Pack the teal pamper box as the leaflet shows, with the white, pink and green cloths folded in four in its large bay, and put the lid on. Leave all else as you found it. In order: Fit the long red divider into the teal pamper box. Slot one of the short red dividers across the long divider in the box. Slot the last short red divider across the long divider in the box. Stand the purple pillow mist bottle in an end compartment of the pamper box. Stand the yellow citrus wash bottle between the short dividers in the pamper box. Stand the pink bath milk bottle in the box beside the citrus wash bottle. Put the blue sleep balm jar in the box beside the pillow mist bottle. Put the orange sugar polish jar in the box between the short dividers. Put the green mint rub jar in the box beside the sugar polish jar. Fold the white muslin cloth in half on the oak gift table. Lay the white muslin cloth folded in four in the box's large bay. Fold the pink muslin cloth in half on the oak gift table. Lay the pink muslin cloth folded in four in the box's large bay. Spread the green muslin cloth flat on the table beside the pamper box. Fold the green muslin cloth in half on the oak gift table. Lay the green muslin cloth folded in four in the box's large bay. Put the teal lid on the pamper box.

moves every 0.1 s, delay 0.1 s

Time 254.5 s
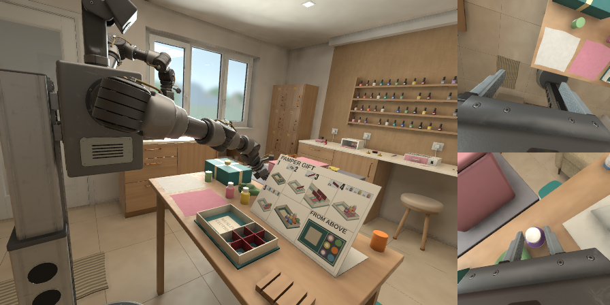C512 R565597507564576511517500401041e491525443 L408517559500600500560500420110e348435538

hold
R500500499500500500494
hold
R500500500500500500494
hold
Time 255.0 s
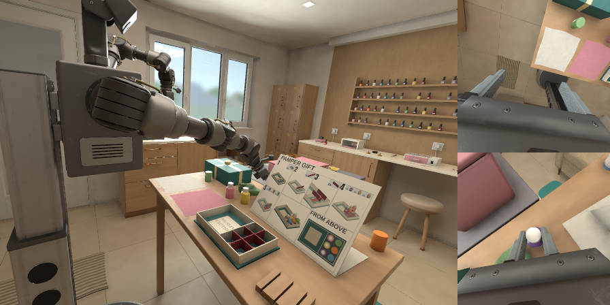C512 R565597507564576511517500401028e491525443 L407517559500600500560500420110e348435538

hold
hold
R500501500500500500494
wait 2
Re506503495
Re514509487
Re518513482
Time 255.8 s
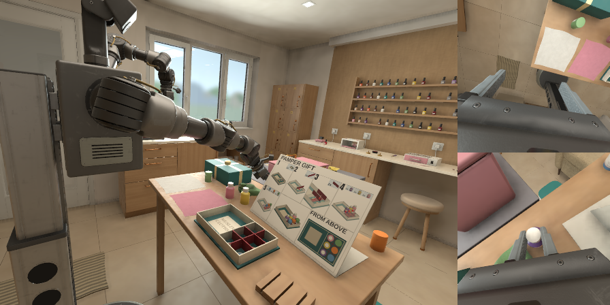C512 R564597507564576511517500401027e494527441 L407517559500600500560500420110e348435538

Re516516482
Re511517484
Re508520484
Re509527480
Re504524484
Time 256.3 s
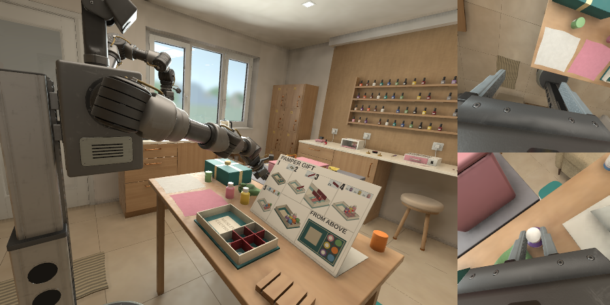C512 R564597508564576511517500401027e498534435 L407517559500600500560500420110e348435538

R501500499e498519491
Re496520492
Re493514497
Re492511500
Re491508502
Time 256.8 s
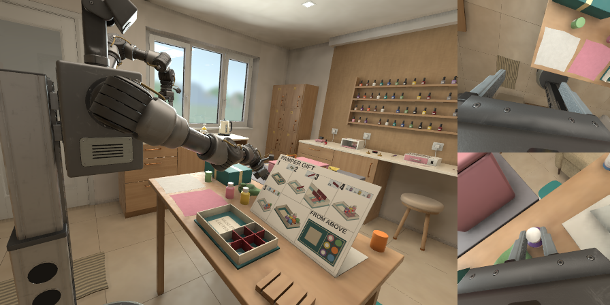C512 R564597507564576511517500401027e496542432 L407517559500600500560500420110e348435538

R499496500
R498491500
R497482500
R494475499
R486467497
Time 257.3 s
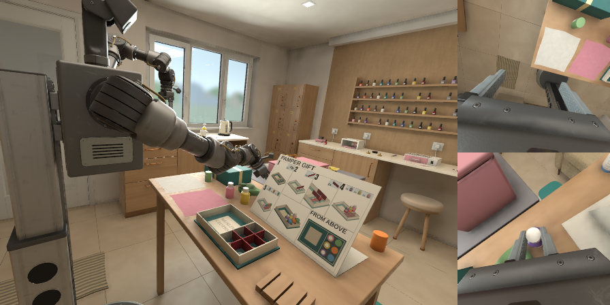C512 R564592507564576511517500401027e497544430 L408517559500600500560500420110e349435538

R478464492
R471464489
R468467487500500500500
R469471486500499500500
R471476484500497500500
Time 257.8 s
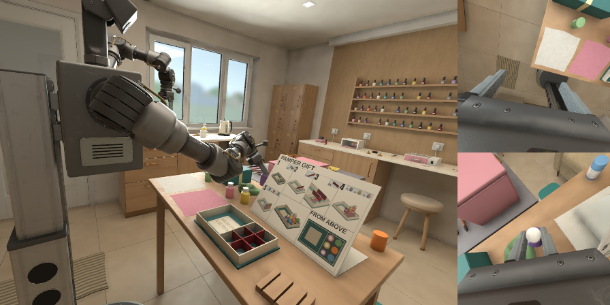C512 R551575503564576511517500401027e500551422 L408517559500600500560500420110e349435538

R476484481500492500500
R480491478499487501500
R484497474499483500500
R486500473500482500500
R487502472500481500500
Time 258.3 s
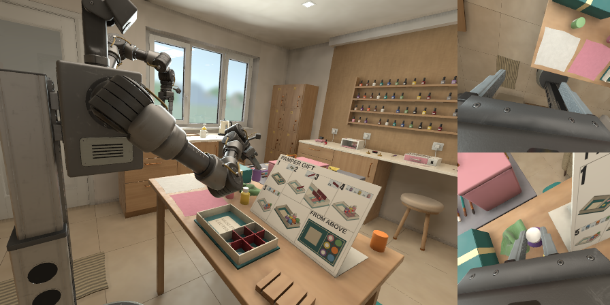C512 R540570493560576523536500407027e498564409 L408517559500600500560500420110e348435538

R486501473500481500500
R485501472500482500500
R485501473500482500500
R486501472500482500500
R486501472500482499500
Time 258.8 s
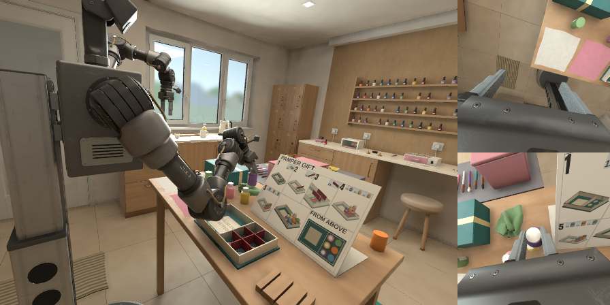C512 R533570479549577541564501423027e480580403 L408517559500600500560500420110e348435538

R486502473500483499500
R490502481499488500500
R495501491
hold
R501500501500500500500
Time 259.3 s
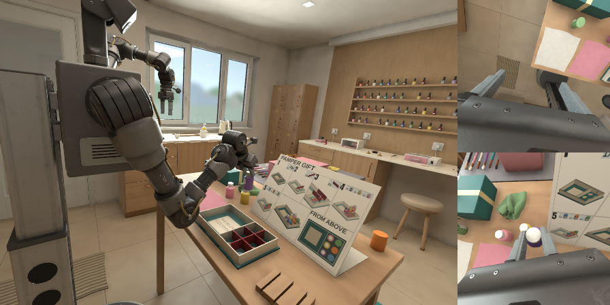C512 R528571470540577550578500437027e465584407 L407517559500600500560500420110e349435538

hold
R499500500
L499499500
L500497500
Re499496495 L500494500e500494500
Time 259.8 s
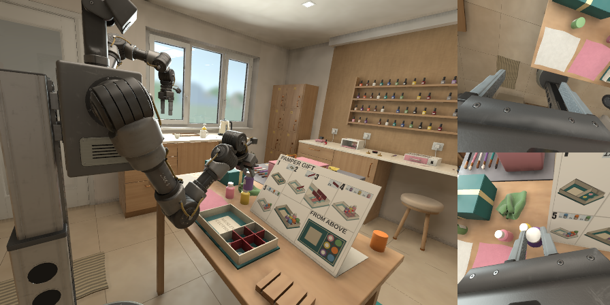C512 R528571470540577550578500437027e464584407 L407517559500600500560500420110e349435537

Re497494493 L500491500e500490501
Re495491492 L500488499e500487501
Re493491492 L499486499e500486501
R500501500e493489491 L500483500e500483500
R500501500e492487490 L500481500e500481500
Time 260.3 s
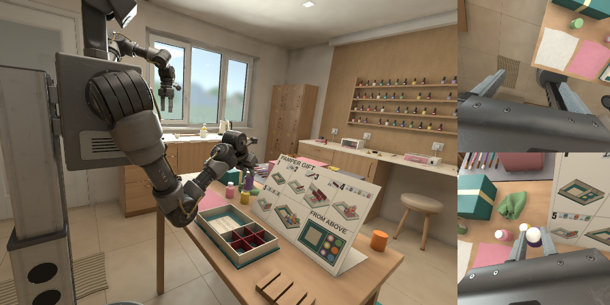C512 R528571470540577550578500437027e462580404 L407511559500600500560500420110e348428538

Re492485489 L500479500e500479500
Re492484488 L500478499e500478500
Re493483488 L500477499e500477500
Re493483489 L500477499e500477500
Re494482489 L500477500e500477500
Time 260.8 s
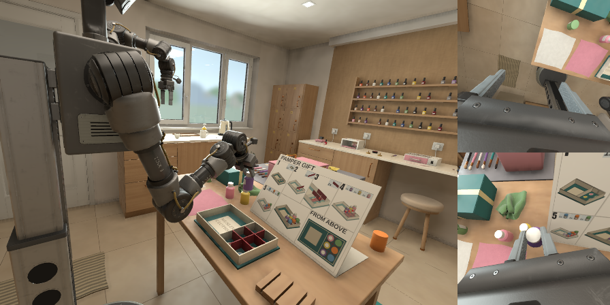C512 R528571470540577550578500437027e459572398 L407501558500600500560500420110e349417538

Re494482489 L500477500e500477500
R500499500e495481490 L500478500e500478501
Re496483490 L500480500e500480501
Re497485492 L499482500e500482500
Re497487494 L500484500e500484500
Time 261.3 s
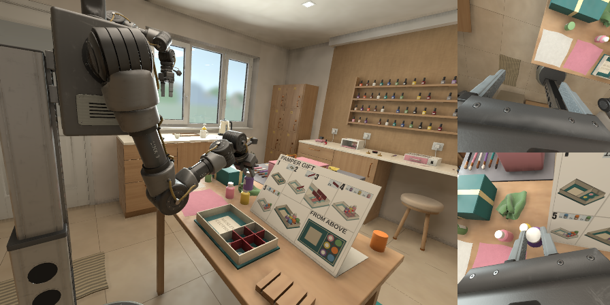C512 R528571470540577550578500437027e457563393 L408490559500600500560500420110e348407538

R500499500e498489495 L500487500e500487500
Re498492496 L500490500e500490500
L500494499e500494500
R499498500 L500496499
hold
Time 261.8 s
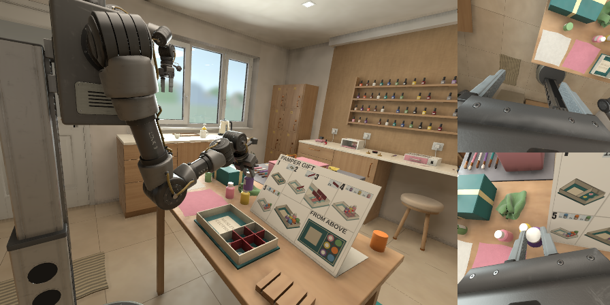C512 R528571470540577550578500437027e456559392 L408485558500600500560500420110e349403538

hold
hold
hold
Re507499495
Re514499491
R501500499e517499490
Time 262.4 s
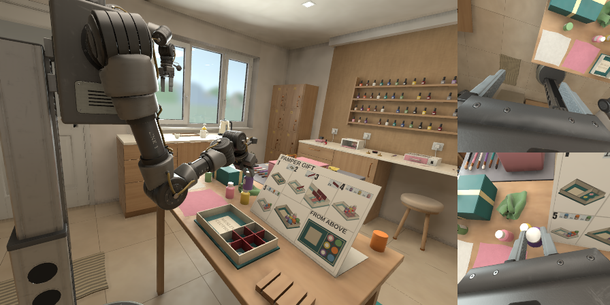C512 R528571470541577550578500437027e459559389 L407485559500600500560500420110e348402538

Re516498493
Re517497493
Re519496493
Re522495493
Re524494492
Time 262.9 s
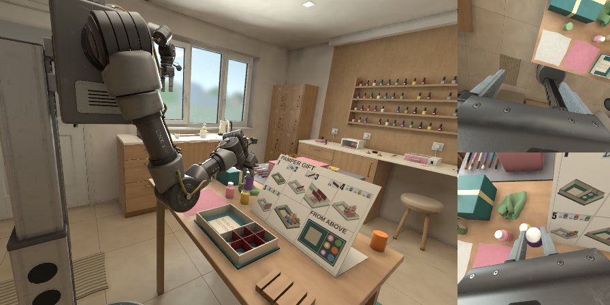C512 R528571470540577550578500437027e469558385 L407485559500600500560500420110e348402538

Re527492491
Re529490490
Re533488489
Re535485488
Re537482488
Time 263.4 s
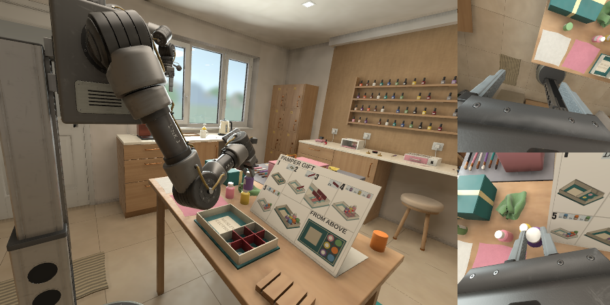C512 R528571470541576550578500437027e484552378 L408485558500600500560500420110e348402538

Re537479488
Re539476488
Re538473489
R499500498500498500500e529477491
R499499496500497500500e516487491
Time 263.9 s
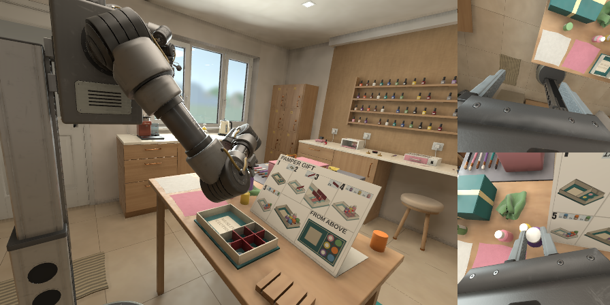C512 R528571470540576550578500438027e502540373 L408485558500600500560500420110e348402538

R497500492500494500500
R496500488500491500500
R495500483500488500500e509493475
R494499478500485500500e511489469
R494500475500483500500e510488465
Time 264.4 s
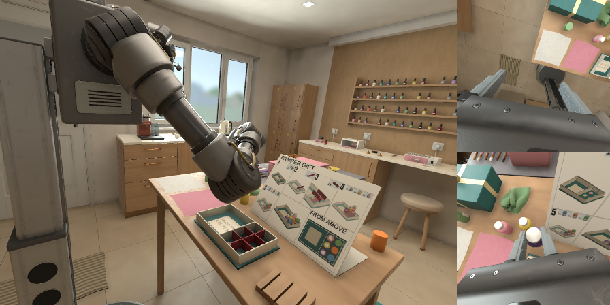C512 R526571463531576556587500452027e506537362 L407485559500600500560500420110e348403538

R493500475500482500500
R493500475500482500500
R493500475500482500500
R493501474500482500500
R493500474500482500500
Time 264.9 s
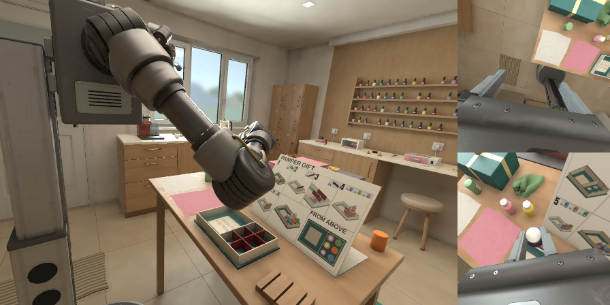C512 R523571451513576563598500481027e508531346 L407485558500600500560500420110e348402538

R492501473500483500500
R492500471500483500500
R491500469500482500500
R489501466500482500500
R488502463500483501500
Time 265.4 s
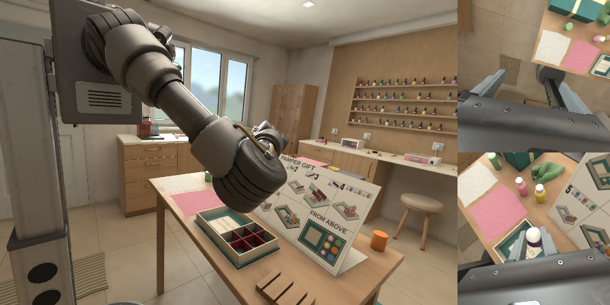C512 R518572436493576564599499511027e509524332 L408485558500600500560500420110e348402538

R487501461500483501500
R488501459500482500500
R487501459500482500500
R487502459500482500500
R487502459499482500500
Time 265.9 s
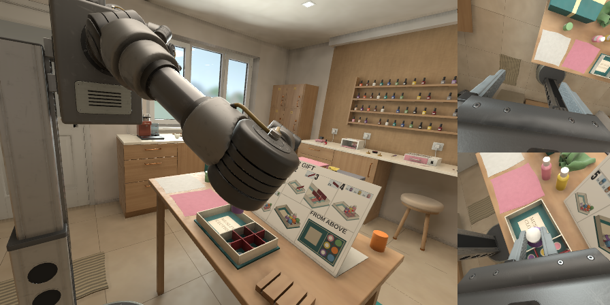C512 R511572416474576559592500540027e507514318 L408485558500600500560500420110e348402538

R489506464500484500500
R491513470500487500500
R493521480500491500500
R497526490
R499524497
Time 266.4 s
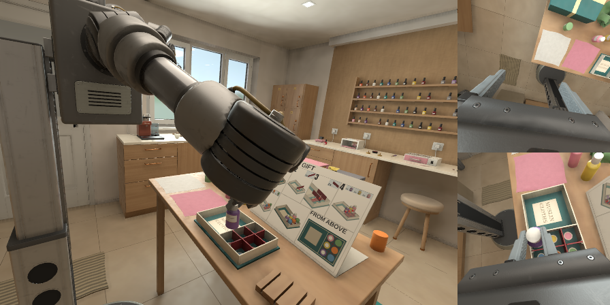C512 R507580403463576553582500557027e505512314 L407485558500600500560500420110e348402538

R500517500 L500500501
R500510500
hold
hold
hold
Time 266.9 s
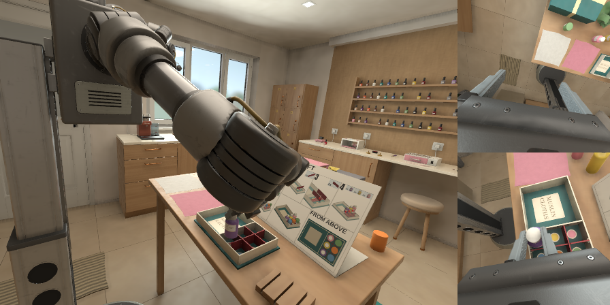C512 R507585403464577553582499557027e505514315 L408485559500600500560500420110e349402538

R499503500499500501500
R499508501
R499512501
R500515500
R500516500
R500516499
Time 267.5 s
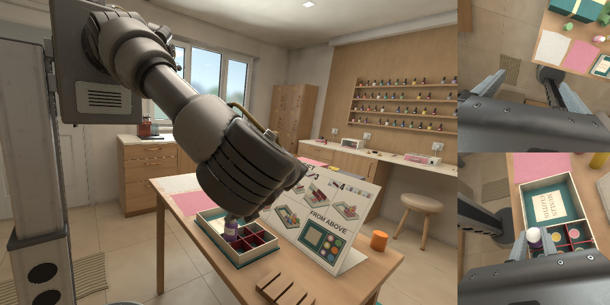C512 R507590403463577552582501557027e504517317 L408485559500600500560500420110e349402538

R499514500
R499511500
R500506500
hold
hold
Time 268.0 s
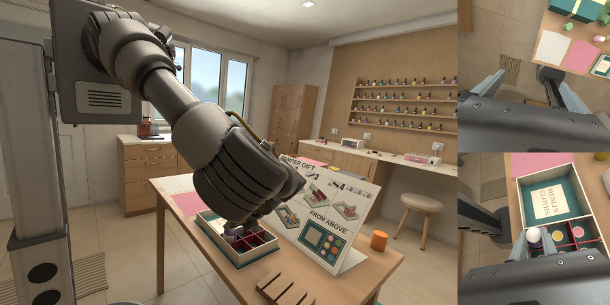C512 R507595403463576553582501557027e503519318 L407484559500600500560500420110e349402538

hold
hold
R500501500500500500515
hold
hold
hold
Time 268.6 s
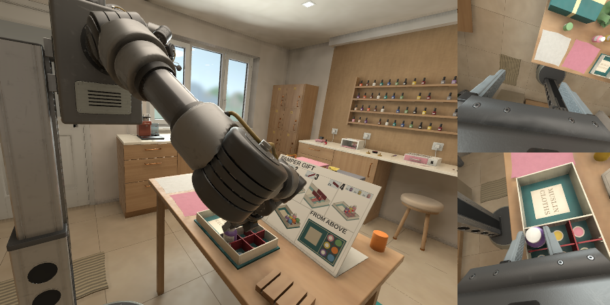C512 R507596403463576553582501557042e503520318 L408485559500600500560500420110e349403538

hold
hold
R500496500
R500492500
R501484500
R501478500
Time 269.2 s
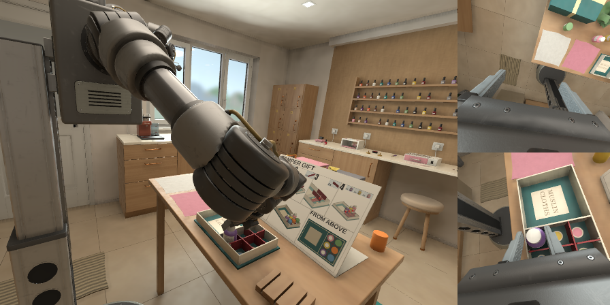C512 R507592403463576553582500557042e504518317 L408485559500600500560500420110e349402538

R501473504499501500500
R500473509499504500500
R503480518497509500500
R505489527496514500500
R507496534495517500500
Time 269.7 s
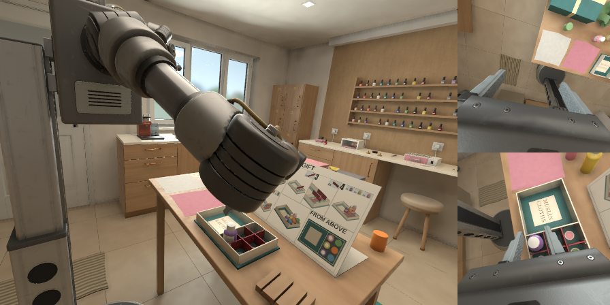C512 R508582409469579554588502548042e506516318 L407484558500600500560500420110e349402538

R507499535494518500503
R507499535494518500500
R507499534494518499500
R507499534495518499500
R506499534495518499500
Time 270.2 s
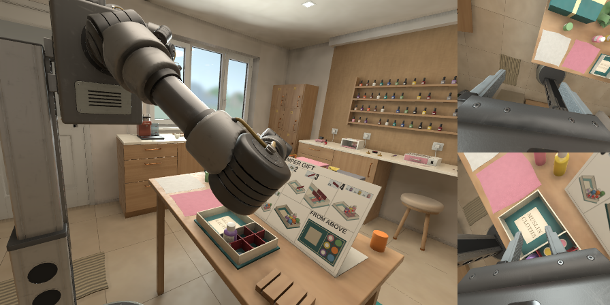C512 R512581427486584553598505518045e508524331 L408485559500600500560500420110e349402538

R507499534494518500500
R507500535494518500500
R507499535494518500503e512502543
R506500534494518499500e516493543
R507499533494518499500e519486544
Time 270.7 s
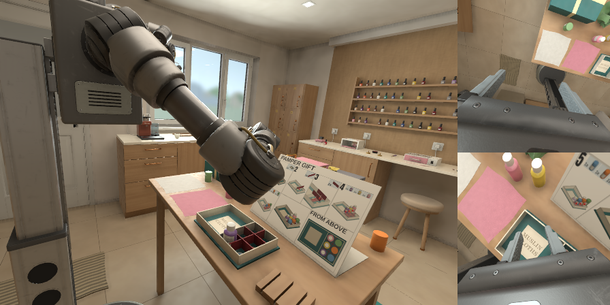C512 R516581444502589546599505486045e513527352 L408485559500600500560500420110e349402538

R506499533494517500500e517484547
R506498533495518500500e516481550
R506499533494518499504e513479552
R506500533494518499500e510477555
R507500535494517500500e506476556
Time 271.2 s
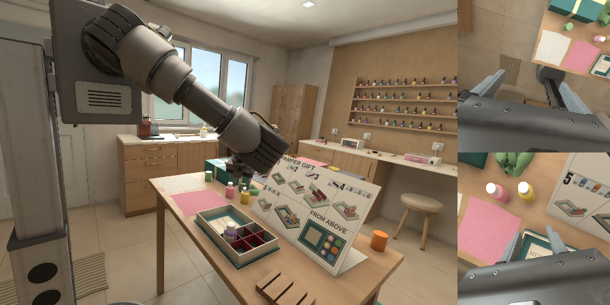C512 R519581461515593534590502457049e521517377 L408484559500600500560500420110e349402538

R510502536496513500500e502479551
R512504539497509500500e496486546
R514508539e490493541
R515512540
R512518531
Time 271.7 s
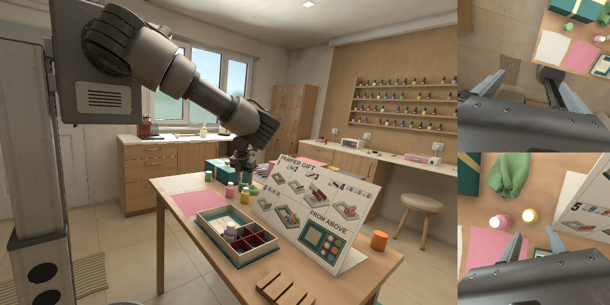C512 R526584480519594527583500445049e518511400 L408484559500600500560500420110e349402538

R508524521
R503527510
R501526503
R500521499
R500514499
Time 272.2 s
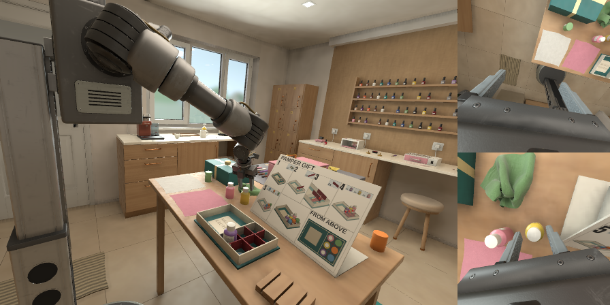C512 R528596485519594527583500445049e513515406 L407485559500600500560500420110e349402538

R499507499
hold
hold
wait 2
R500499500500500500494
hold
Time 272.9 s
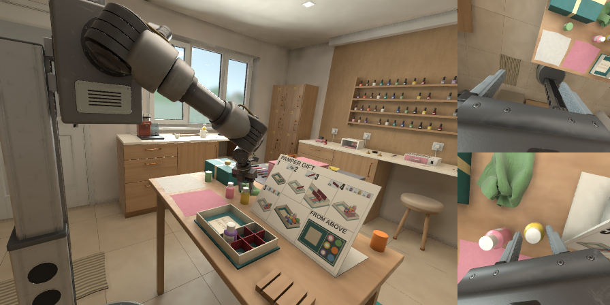C512 R528598485519594528583500445049e513516406 L407485559500600500560500420110e349402538

hold
R499499500500500500497
hold
hold
hold
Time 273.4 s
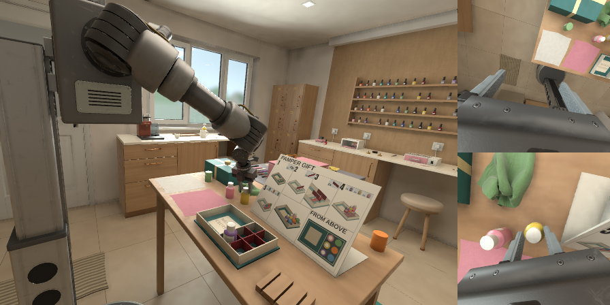C512 R528597485519594528583500445040e513516406 L408485559500600500560500420110e349402538

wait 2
R500500500500500500494
hold
R500500500
R500500500500500500494
hold
R500500500500500500494
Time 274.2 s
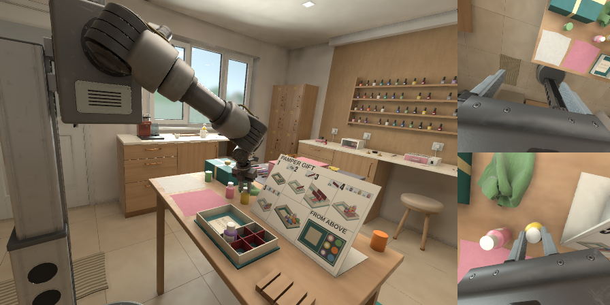C512 R528597485519594528583500445028e513516406 L408485559500600500560500420110e349402538

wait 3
R500500500500500500504
hold
hold
R500496500
R500490500
R500481500
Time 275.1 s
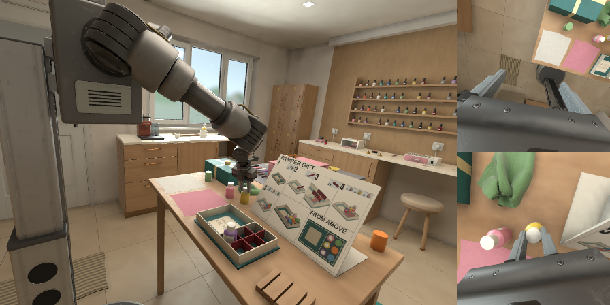C512 R528596485519594528583500445027e513515406 L408485559500600500560500420110e349402538

R500474498
R499469493
R498470486
R495477476
R494486465500500500500
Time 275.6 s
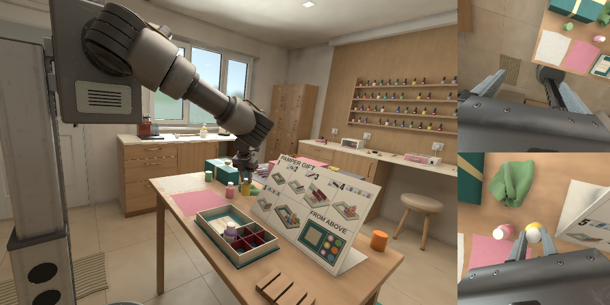C512 R527583481519594528583499445027e518511400 L407485559500600500560500420110e349402538

R492493458e513502462
R492495455e516494461
R491497454e518486460
R492497454500499500500e515486460
R494498454500495500500e511491456
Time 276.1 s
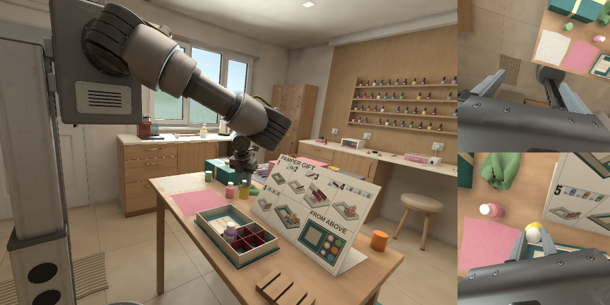C512 R523580459520594529584499445027e525508381 L408484559500600500560500420110e349402538

R495499454500491501500
R497499454500489501500
R499499453500488500500
R499499454500488500500
R498499454500489500500
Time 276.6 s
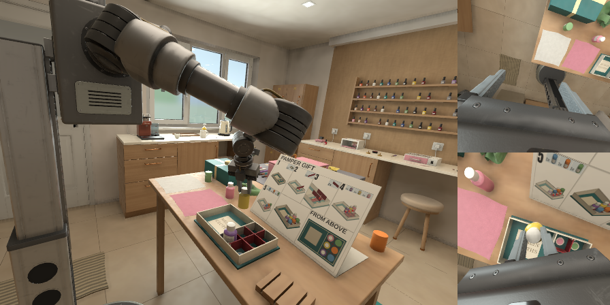C512 R521579436514594532592500461027e527506356 L408484558500600500560500420110e349403538

R498498455500489500500
R498499455500489500500
R498500455500488501500
R499502458500489500500
R500509471500493500500
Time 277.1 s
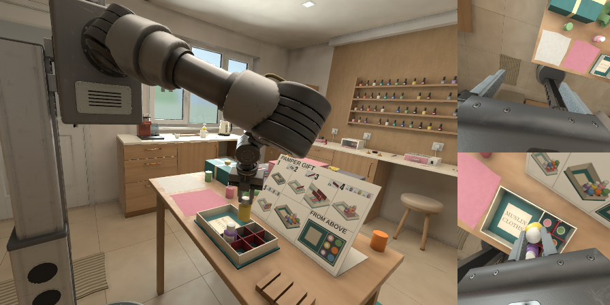C512 R520579414507594534598500479027e522500331 L408485559500600500560500420110e349403538

R500517484
R499518495500499500500
R500513499
R500506501
hold
